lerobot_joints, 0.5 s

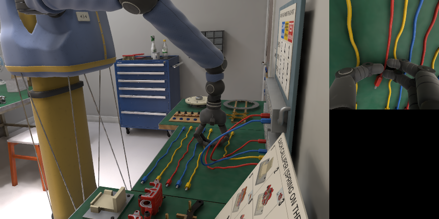R joints 88 14 -125 86 -55 4 -27, 746 -18 2, -7 3 -100, -98 -17 7, 1, tips 0 -12 158, 15 16 159, -15 7 160. Torso joints 845. Base. Camera 1048 -1067 499, -42 86 -29, 90 43 -5
{"j1.pos": 87.8, "j2.pos": 14.3, "j3.pos": -124.7, "j4.pos": 86.3, "j5.pos": -54.5, "j6.pos": 4.1, "j7.pos": -27.0, "grip.pos": 1, "thumb_x.pos": 0.0, "thumb_y.pos": -12.3, "thumb_z.pos": 157.8, "index_x.pos": 15.2, "index_y.pos": 15.6, "index_z.pos": 159.4, "middle_x.pos": -15.2, "middle_y.pos": 7.1, "middle_z.pos": 160.4, "t1.pos": 845.4, "forward.pos": 0.0, "left.pos": 0.0, "turn_left.pos": 0.0}

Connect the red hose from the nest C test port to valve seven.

{"j1.pos": 90.1, "j2.pos": 14.8, "j3.pos": -125.0, "j4.pos": 89.9, "j5.pos": -54.4, "j6.pos": 1.9, "j7.pos": -24.5, "grip.pos": 0, "thumb_x.pos": 0.0, "thumb_y.pos": -8.2, "thumb_z.pos": 156.1, "index_x.pos": 15.2, "index_y.pos": 12.4, "index_z.pos": 158.5, "middle_x.pos": -15.2, "middle_y.pos": 3.0, "middle_z.pos": 158.1, "t1.pos": 843.3, "forward.pos": 0.0, "left.pos": 0.0, "turn_left.pos": 0.0}
